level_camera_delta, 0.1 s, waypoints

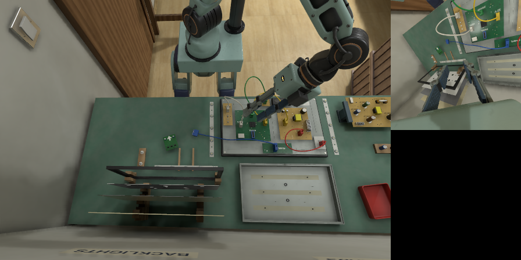R 157 595 282, -50 86 -11, 86 49 -10, 45. Base. Camera 880, -5 93 36, 100 5 0

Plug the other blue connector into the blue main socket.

R473512504511487508500 B500499500
